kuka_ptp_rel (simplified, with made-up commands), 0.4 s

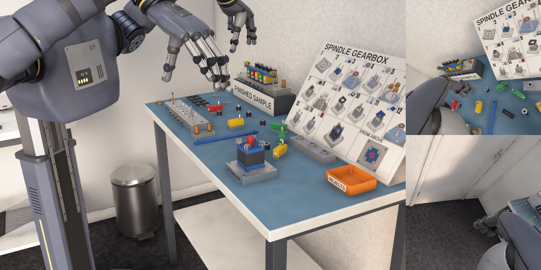R joints 99 43 -67 103 -109 97 -126, 559 -183 383, 0 0 -100, 100 0 0, 96, tips 15 -12 123, 21 106 124, 4 106 125, -13 107 122, -28 104 102. L joints 143 40 -126 111 105 -111 140, 440 285 351, -3 1 -100, -4 -100 -1, 96, tips 15 12 123, 23 -106 124, 6 -106 125, -10 -40 66, -21 -39 60. Torso joints 744. Base. Camera 939 -806 575, -47 80 -38, 87 49 -5

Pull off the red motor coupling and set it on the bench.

R: PTP_REL {A1 0.04, A2 -0.02, A3 0.00, A4 -0.05, A5 0.02, A6 0.02, A7 -0.03}
L: PTP_REL {A1 -16.21, A2 1.78, A3 9.62, A4 3.32, A5 -17.66, A6 6.94, A7 -12.96}
